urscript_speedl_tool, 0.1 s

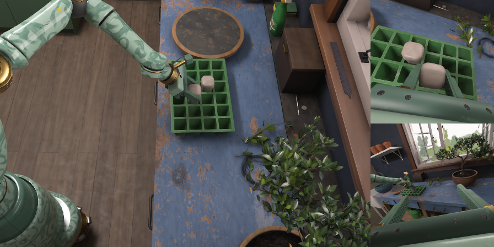R -397 770 183, 91 7 41, 41 2 -91, 110. L 84 1020 749, 70 71 3, 5 0 -100, 48. Camera 1995, 4 85 52, 100 -4 0

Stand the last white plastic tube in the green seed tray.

speedl(in_tool([0.000, 0.000, 0.000, 0.00, 0.00, 0.00]), a=5) # right
rq_move(0) # right
speedl(in_tool([-0.017, -0.003, 0.014, 0.00, 0.00, 0.00]), a=5) # left
rq_move(168) # left
